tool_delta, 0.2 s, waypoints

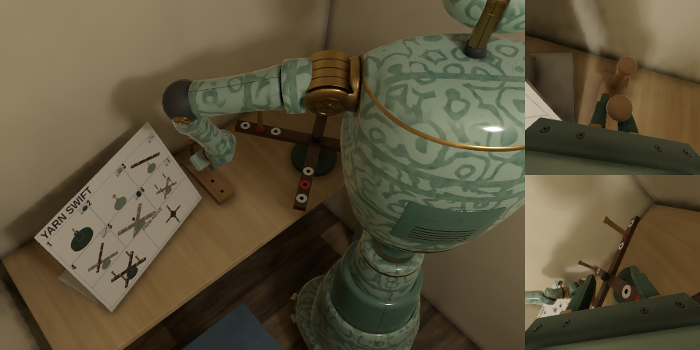R 345 1095 989, -75 23 62, 58 68 45, 62. L -187 1188 945, -38 82 42, 74 -1 67, 17. Base. Camera 1261, 0 80 60, 100 0 0

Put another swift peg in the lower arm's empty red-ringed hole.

R500500500 L513500480499500501483
